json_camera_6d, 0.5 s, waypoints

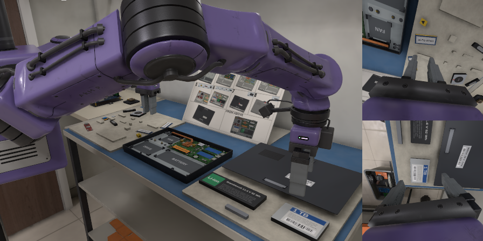R 256 118 594, 4 94 34, 52 -32 80, 94. L -128 -42 1147, 5 94 35, -79 -18 59, 29. Base. Camera 445, -4 -94 -35
{"right": {"position": [0.256, 0.118, 0.594], "rotation": [-0.855, -0.142, 0.498, 0.516, -0.316, 0.796], "gripper": 0.094}, "left": {"position": [-0.128, -0.042, 1.147], "rotation": [-0.617, 0.304, -0.726, -0.785, -0.175, 0.594], "gripper": 0.029}, "base": [0.000, 0.000, 0.000]}

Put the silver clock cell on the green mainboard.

{"right": {"position": [0.256, 0.118, 0.594], "rotation": [-0.855, -0.141, 0.498, 0.516, -0.316, 0.796], "gripper": 0.094}, "left": {"position": [-0.263, -0.072, 1.277], "rotation": [-0.538, 0.319, -0.780, -0.842, -0.156, 0.517], "gripper": 0.029}, "base": [0.000, 0.000, 0.000]}
